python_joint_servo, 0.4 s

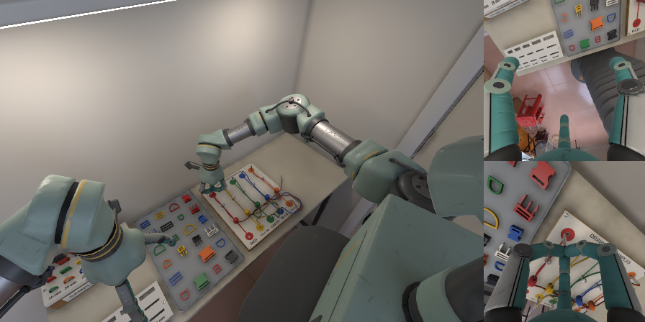R joints 87 30 -110 81 -113 77 -52, 573 -180 824, 6 3 -100, -12 -99 -3, 0, tips 0 -7 134, 7 5 133, -7 4 134. L joints 110 42 -93 120 -108 112 -48, 405 172 1070, 0 0 -100, 0 -100 0, 142, tips 0 82 147, 71 -41 147, -71 -41 147. Torso joints 365. Base. Camera 159 149 1537, 43 -54 -73, -78 -62 -1
right.servo_j([1.524, 0.517, -1.918, 1.421, -1.973, 1.343, -0.901])
right.gripper.move(0.000)
right.move_thumb(0.000, -0.007, 0.134)
right.move_index(0.007, 0.005, 0.133)
right.move_middle(-0.007, 0.004, 0.134)
left.servo_j([1.927, 0.728, -1.618, 2.095, -1.887, 1.958, -0.845])
left.gripper.move(0.142)
left.move_thumb(0.000, 0.082, 0.147)
left.move_index(0.071, -0.041, 0.147)
left.move_middle(-0.071, -0.041, 0.147)
torso.move(0.365)
base.move(0.000, 0.000, 0.000)

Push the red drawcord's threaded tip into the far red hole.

right.servo_j([1.505, 0.525, -1.920, 1.409, -1.977, 1.325, -0.909])
right.move_thumb(0.000, -0.003, 0.131)
right.move_index(0.002, 0.002, 0.130)
right.move_middle(-0.002, 0.000, 0.130)
